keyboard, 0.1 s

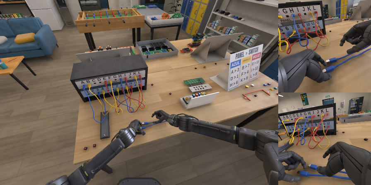R 91 634 339, -74 67 -8, -10 0 99, 17, tips 13 19 104, 13 60 105, 5 36 62, -8 33 55, -17 33 50. L 15 673 301, 52 85 11, 22 0 -98, 14, tips 12 -21 105, 13 -58 106, 5 -37 63, -8 -34 56, -18 -33 50. Base. Head 0 48. Camera 689, 0 75 67, 100 0 0

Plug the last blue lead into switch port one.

R> x1 L> a1 f1
